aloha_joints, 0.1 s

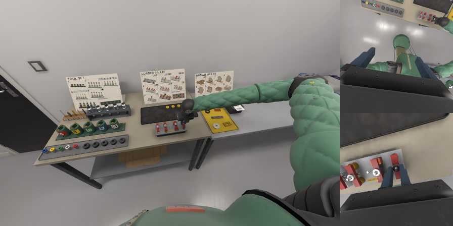R joints 84 51 -112 119 -119 66 -104, 663 -209 85, 21 0 -98, 1 -100 0, 19. L joints 161 54 -105 112 -35 113 -116, 419 262 870, 0 0 -100, 0 -100 0, 110. Torso joints 830. Base. Head -10 45. Camera 141 -14 741, 69 -12 -71, -17 -98 0
[2.809, 0.935, -1.841, 1.950, -0.603, 1.967, -2.020, 1.00, 1.472, 0.887, -1.950, 2.077, -2.085, 1.147, -1.808, 0.17, 0.830, 0.000, 0.000, 0.000, -0.175, 0.784]

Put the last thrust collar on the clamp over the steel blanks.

[2.809, 0.935, -1.841, 1.949, -0.604, 1.967, -2.020, 1.00, 1.470, 0.885, -1.950, 2.075, -2.085, 1.147, -1.808, 0.27, 0.830, 0.000, 0.000, 0.000, -0.175, 0.784]
